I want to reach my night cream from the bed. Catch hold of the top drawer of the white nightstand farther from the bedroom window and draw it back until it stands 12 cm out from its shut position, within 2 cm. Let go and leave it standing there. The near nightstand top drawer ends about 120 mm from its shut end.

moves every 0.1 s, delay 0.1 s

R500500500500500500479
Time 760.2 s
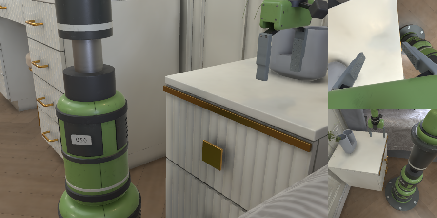C521 R562552416500600500420500441104

R496501494500499500500
R489502485500496500500
R480503474500492500500
R471505465499489500500
R464508461499485499500
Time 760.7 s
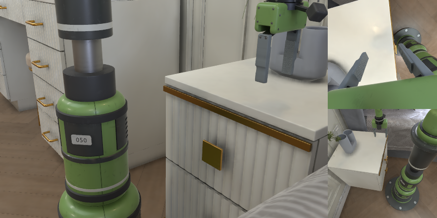C521 R557553409500600500424500435083

R460511463500482499500
R461513470501481498500
R467513479502480497500
R473514486501480497500
R476516491501480496500
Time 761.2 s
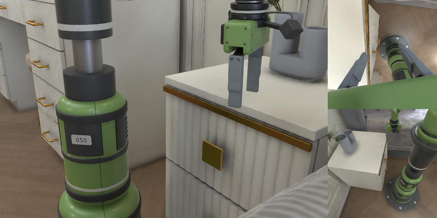C521 R538559394504600502449504414083

R480517496501481495500
R484518499501481494500
R487518503501481494500
R489519506501481494500
R491519508501481494500
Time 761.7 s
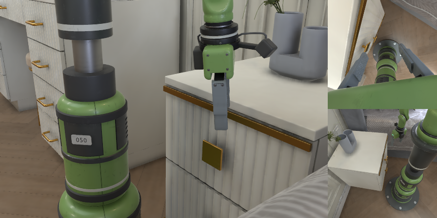C521 R529568394512599507481509402083

R492521510501481493500
R494521512501482492500
R495521515501482492500
R496521516501482491500
R496522518501482491500
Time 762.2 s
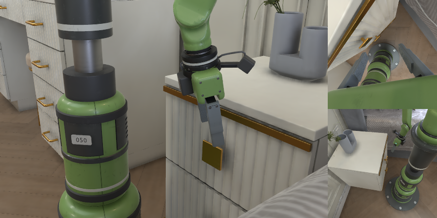C521 R526578400522597514515511402083

R496522519500482491500
R497522521500482490500
R496522523500482490500
R495522524500483490500
R495519522499485491500
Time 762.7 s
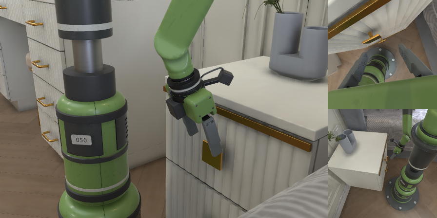C521 R524590410532592523547505412083

R495514518500488493500
R497508511500493496500
R498504505500497498500
hold
hold
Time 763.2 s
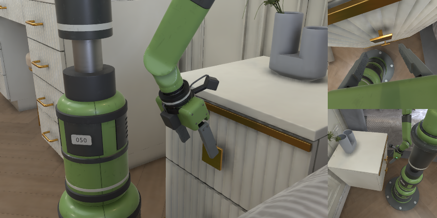C521 R522595417536589527560500420083

R502501500
R507506504
R513512508
R517516511
R518516511
R514513510
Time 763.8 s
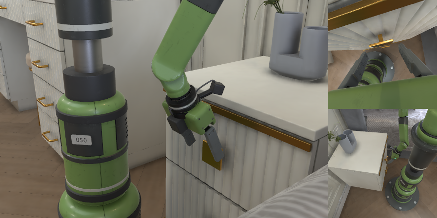C521 R527599419536589527560500420083

R510509507500500500466
R505505503
R503502501
hold
hold
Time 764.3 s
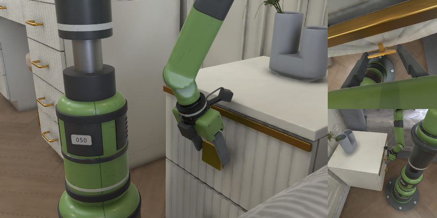C521 R531603422536589527560500420068

hold
hold
hold
R496500497
R491500493
R484500488
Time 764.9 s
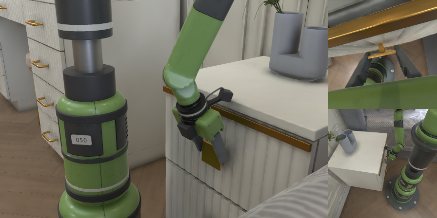C521 R531604422536589527560500420062

R480500485
R475500481
R472500479
R470500477
R470500478
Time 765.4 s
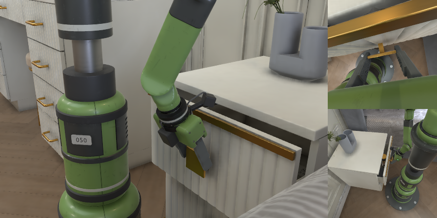C521 R520603414537589528560500420062

R473500479
R477500483
R483500487
R487500490
R492500494
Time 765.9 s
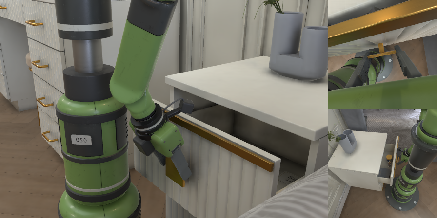C521 R508603405537589528560500420062

hold
hold
R500500500500500500500
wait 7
R500500500500500500521
hold
hold
hold
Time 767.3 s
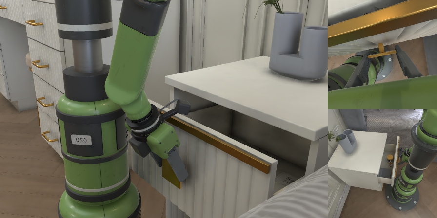C521 R507603404536589528560500420067

hold
hold
hold
R497496498500501500500
R492491494
R487484489
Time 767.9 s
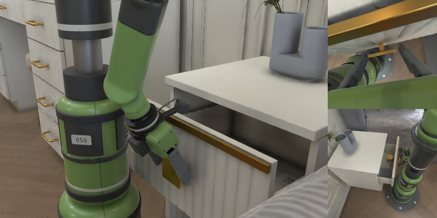C521 R506602404537589527560500420083

R482477486
R478473483
R477472483
R480475485
R485481489
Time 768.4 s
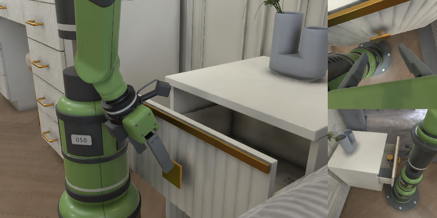C521 R496590396537589527559500420083

R490488493500500501500
hold
R499499499
hold
hold
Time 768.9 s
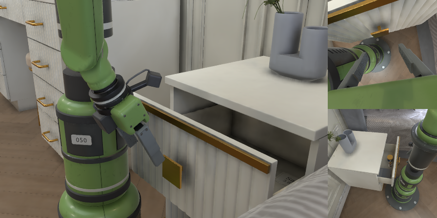C521 R493586394536589527560500420083

R500500500
hold
hold
hold
hold
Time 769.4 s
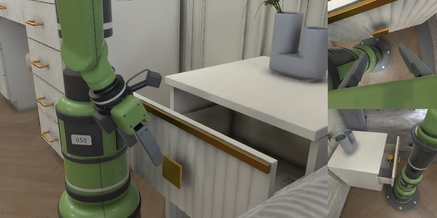C521 R493586394536589527560500420083

done
